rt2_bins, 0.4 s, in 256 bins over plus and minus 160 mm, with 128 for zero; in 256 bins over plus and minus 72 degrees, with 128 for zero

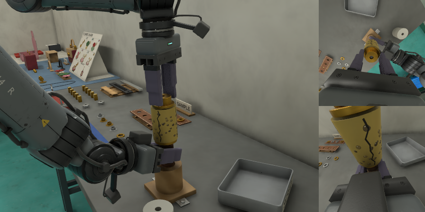R 308 -55 100, 87 36 -34, 38 -93 0, 34. L 303 -59 235, 0 0 -100, -83 -56 0, 45. Base. Camera 67 -605 417, 36 87 -33, 91 -41 -7

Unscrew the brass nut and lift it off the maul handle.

0 128 128 128 128 128 128 194 128 128 128 128 128 128 190 128 128 128
